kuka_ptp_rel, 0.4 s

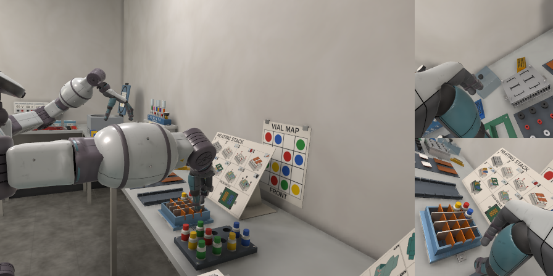R joints -3 101 39 88 128 -56 -43, 725 -562 109, 8 10 -99, 77 63 12, 13, tips 21 35 153, 23 81 155, 9 54 93. L joints 125 62 -53 110 75 -97 41, 716 339 287, 0 0 -100, -100 0 0, 119, tips 22 14 152, 30 -130 154, 6 -130 154. Torso joints 283. Base. Camera 268 -1270 458, 55 82 -16, 84 -55 5

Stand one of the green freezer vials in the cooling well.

R: PTP_REL {A1 1.03, A2 -3.29, A3 -0.17, A4 -1.89, A5 -0.45, A6 -2.83, A7 -3.47}
R: GRIP(13.1)
